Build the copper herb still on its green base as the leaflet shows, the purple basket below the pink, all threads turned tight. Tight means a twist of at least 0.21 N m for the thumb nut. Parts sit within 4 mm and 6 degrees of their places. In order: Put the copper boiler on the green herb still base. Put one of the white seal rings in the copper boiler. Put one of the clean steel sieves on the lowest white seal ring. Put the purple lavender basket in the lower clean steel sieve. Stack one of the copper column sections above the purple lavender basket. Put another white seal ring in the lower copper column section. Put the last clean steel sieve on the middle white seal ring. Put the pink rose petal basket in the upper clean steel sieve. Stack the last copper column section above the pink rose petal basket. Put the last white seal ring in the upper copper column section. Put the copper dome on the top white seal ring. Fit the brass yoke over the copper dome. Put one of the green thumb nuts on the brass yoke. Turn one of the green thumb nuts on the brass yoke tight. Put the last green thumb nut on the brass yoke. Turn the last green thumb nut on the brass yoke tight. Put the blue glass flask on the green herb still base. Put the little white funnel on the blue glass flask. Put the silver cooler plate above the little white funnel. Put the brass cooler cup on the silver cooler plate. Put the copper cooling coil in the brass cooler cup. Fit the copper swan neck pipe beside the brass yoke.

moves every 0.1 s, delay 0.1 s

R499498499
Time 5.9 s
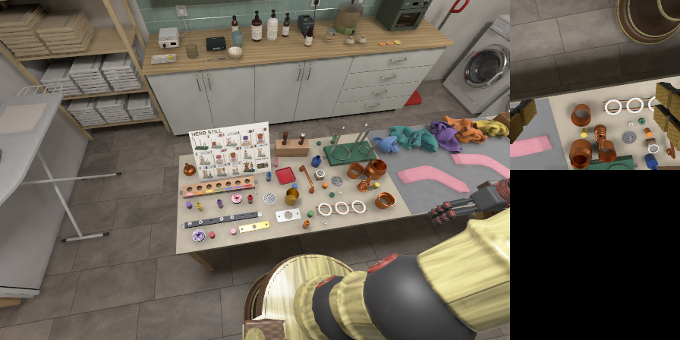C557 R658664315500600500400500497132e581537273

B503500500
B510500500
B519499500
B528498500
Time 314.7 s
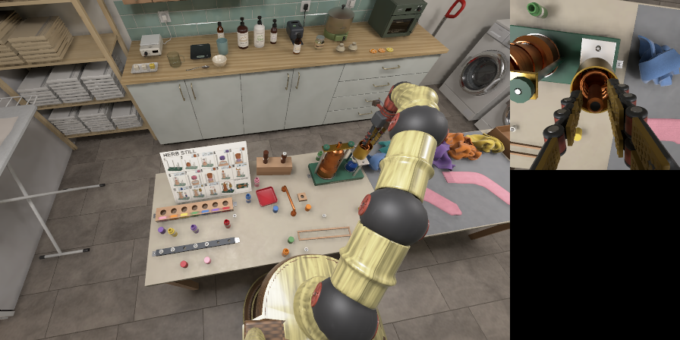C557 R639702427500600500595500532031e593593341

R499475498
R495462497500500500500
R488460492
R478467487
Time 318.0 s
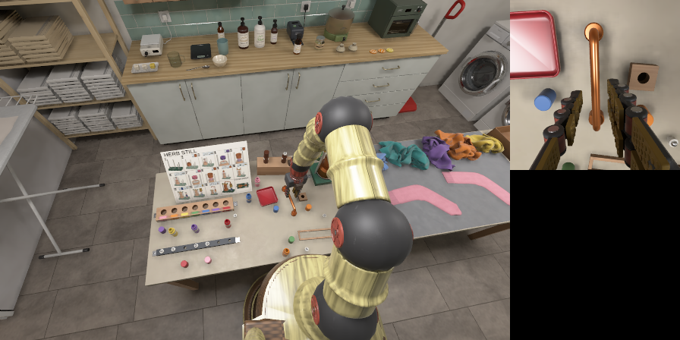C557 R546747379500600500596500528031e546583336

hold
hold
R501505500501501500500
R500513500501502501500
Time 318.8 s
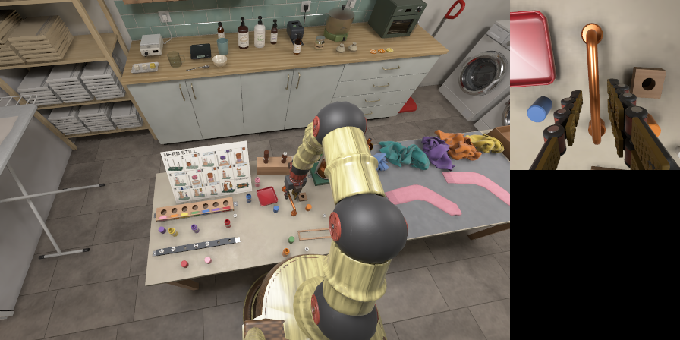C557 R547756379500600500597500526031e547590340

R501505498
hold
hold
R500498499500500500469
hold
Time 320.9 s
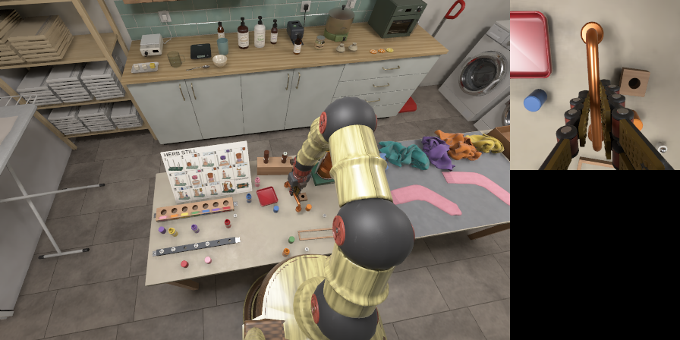C557 R553743382500600501593500537012e552578334

R536455518499481500500
R536456518499480499500
R536455519500481499500
R536456518500481500500
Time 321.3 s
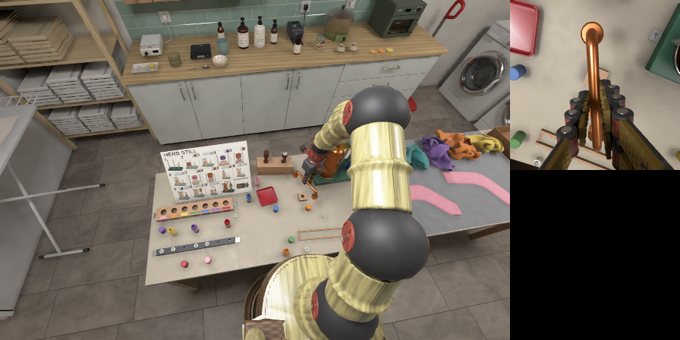C557 R567725389500600500579500561012e559569328

R536455518500481500500
R536456518500480500500
R536456518500480499500
R535456517500481499500
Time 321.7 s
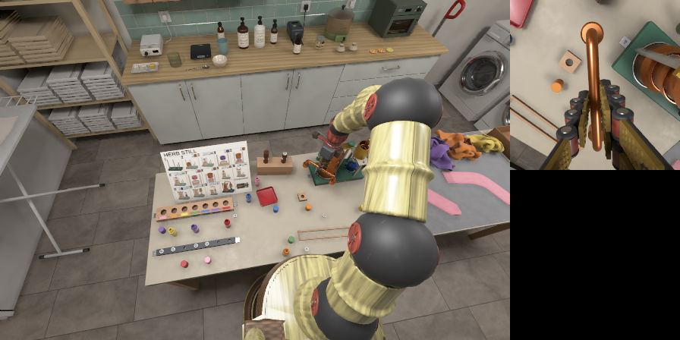C557 R582707397499600500559500581012e565563324

R535456517500481500500
R535458517500481500500
R535466518500481500500
R536476518500481499500
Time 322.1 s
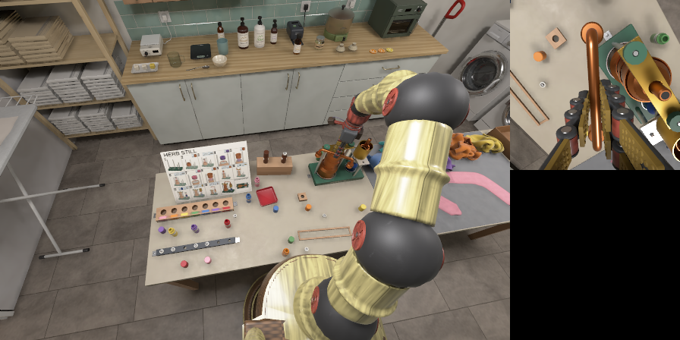C557 R597690404499600500535500594012e570560323

R536485518500480499500
R536488518501480500500
R536488518501480500500
R534489517501481499500
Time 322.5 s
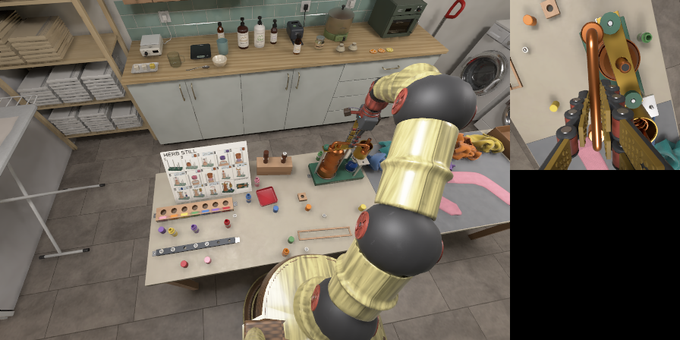C557 R612684412499600500507500600012e577566327

R528490513500484499500
R519492509500488499500
R510494504
R502497500
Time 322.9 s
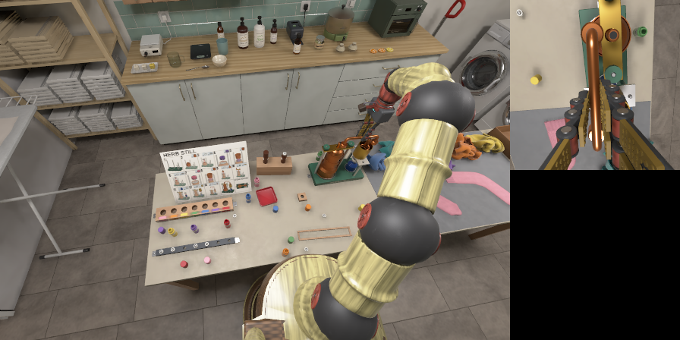C557 R622682417500600500486500599012e581570330

hold
hold
hold
hold
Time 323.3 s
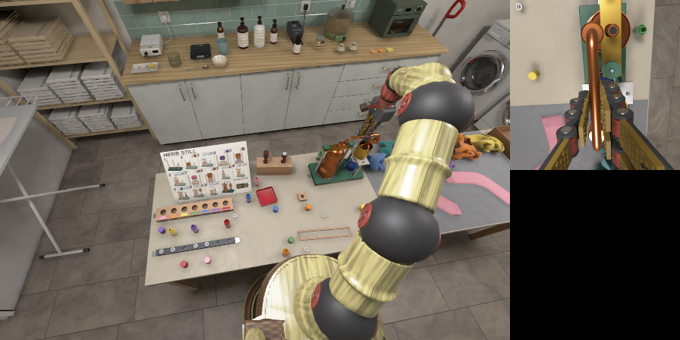C557 R623681417500600500486500599012e582570330

R498498499
hold
hold
hold
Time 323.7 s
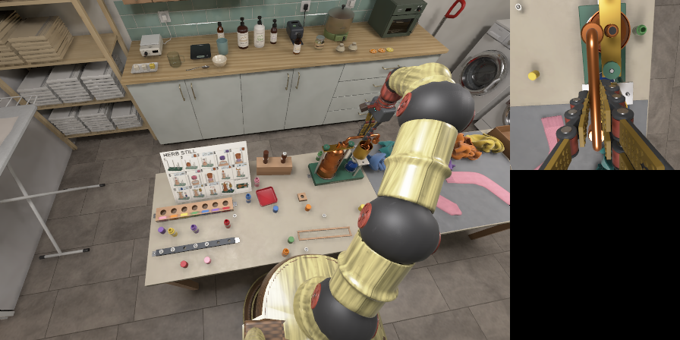C557 R623682417500600500486500599012e581570330

hold
hold
R498498503
R496498507500499500500
R494499511
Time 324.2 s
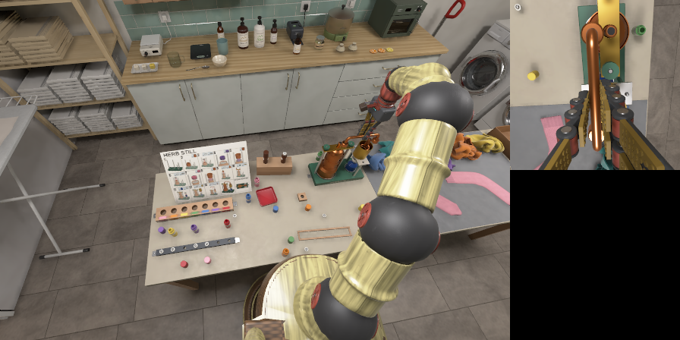C557 R622681419500600500485500599012e581571331

R494501513
R495503512
R496505508
R497508503501500500500
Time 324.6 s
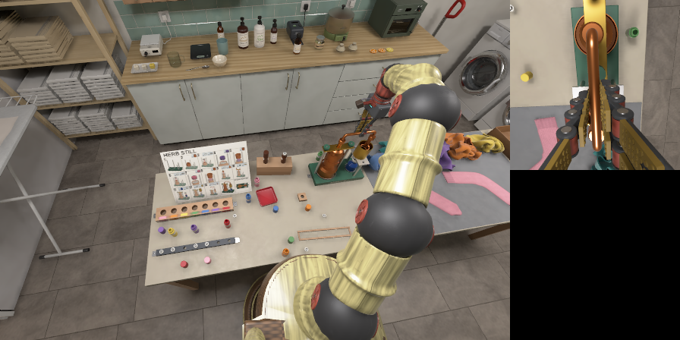C557 R621684424500600500485500599012e581575334

R498510500
R498510498
R498508498
R498504499
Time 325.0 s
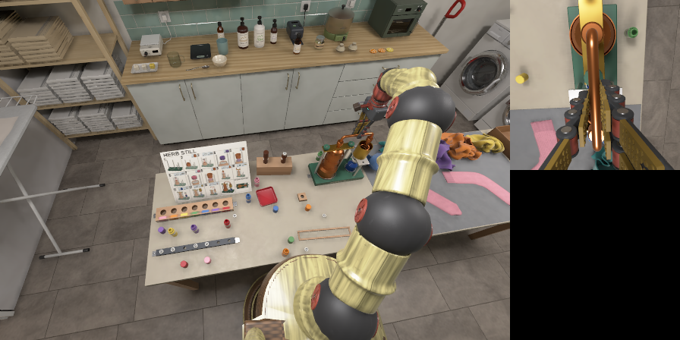C557 R620688425500600500485500599012e581577336

hold
hold
R499499498500500501516
hold
hold
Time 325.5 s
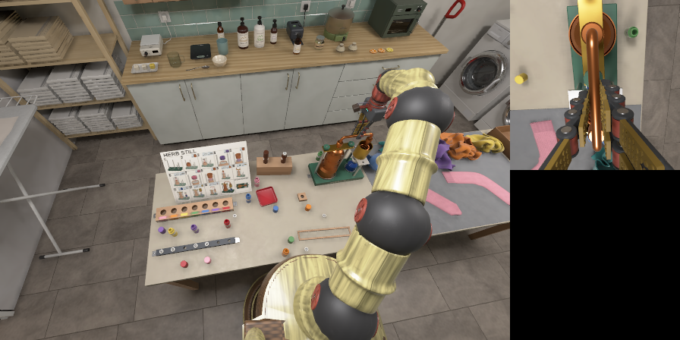C557 R620688425500600500485500599012e582577336

hold
hold
R499498499
hold
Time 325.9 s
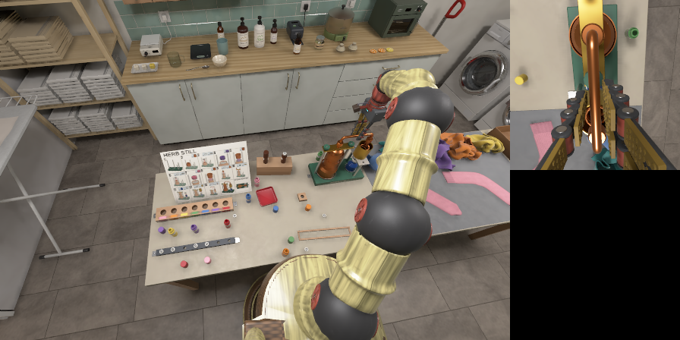C557 R620689425500600500485500599027e582577336

hold
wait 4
R498498498
hold
hold
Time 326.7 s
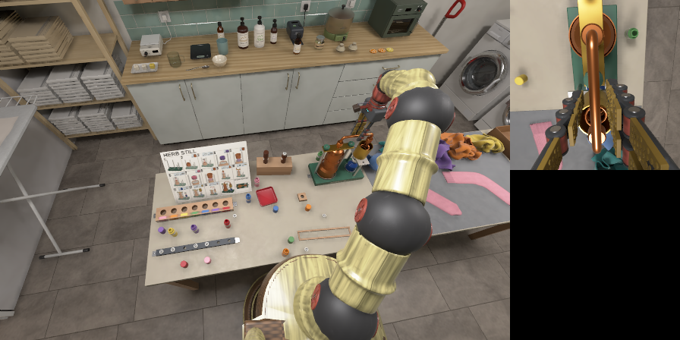C557 R620689425499600500485500599028e582577336

hold
R499490498
R499480498
R500470495
R500467488500500500540
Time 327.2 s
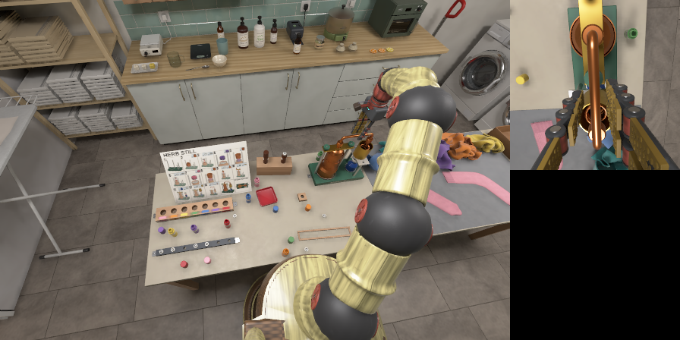C557 R620684424499600500485500599028e581574333

R503470477500500500540
R504477466500500500540
R506485457500500500540
R507488453500500500540
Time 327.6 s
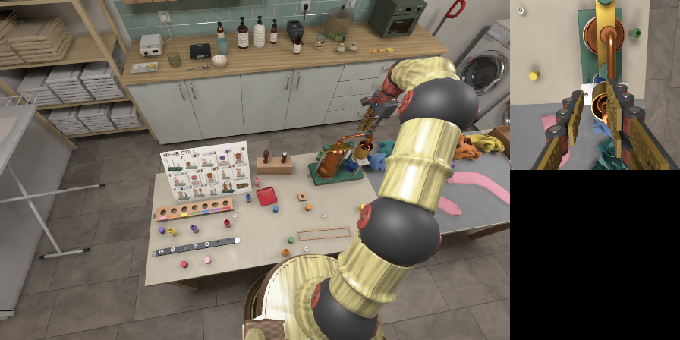C557 R622674414500600501485499599029e580563323

R506490453499500500538
R505491458
R503493469
R502495479
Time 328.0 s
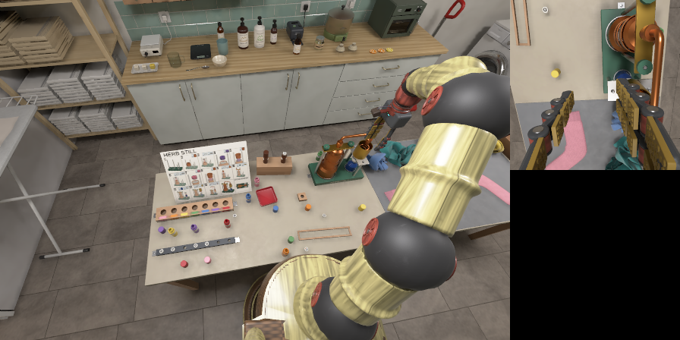C557 R624670397500600501485499599061e579554313

R501497489
hold
hold
hold
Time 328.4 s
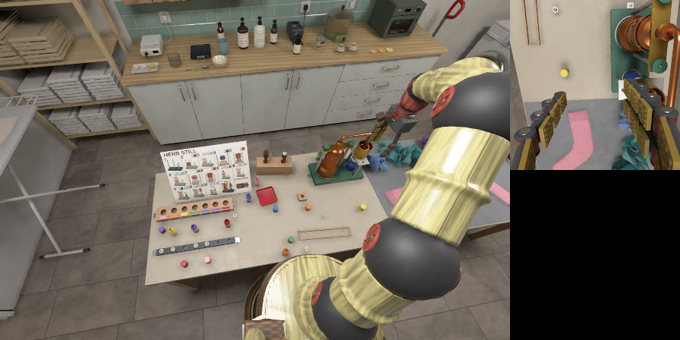C557 R625670393500600500485499599070e579553312

hold
hold
hold
hold
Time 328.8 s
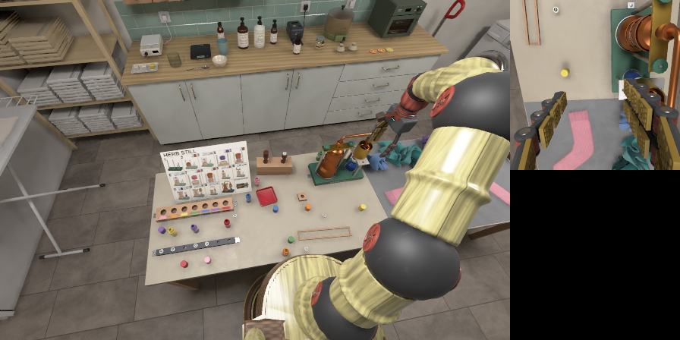C557 R625670393500600500485500599070e579553311

hold
hold
hold
hold
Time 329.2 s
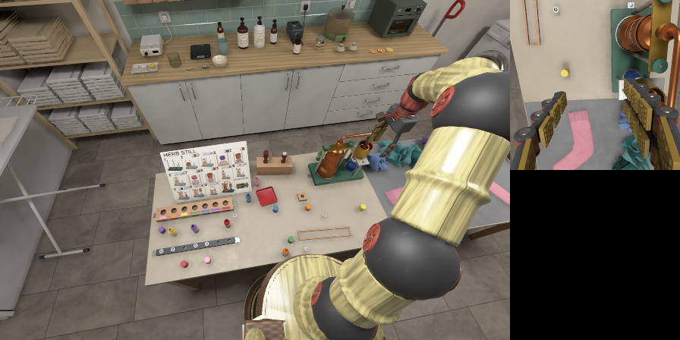C557 R625670393500600500485500599070e579553311

hold
hold
hold
hold
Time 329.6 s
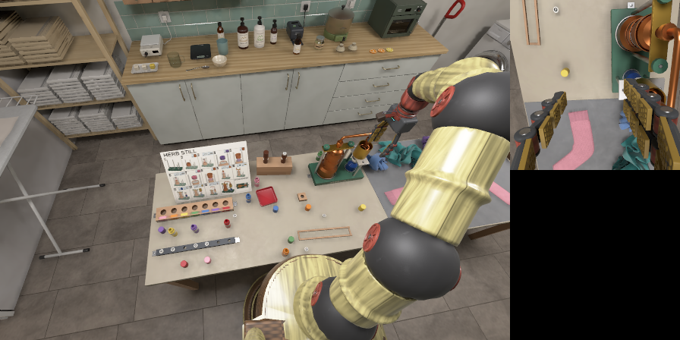C557 R625670393500600500485500599070e579553311

done
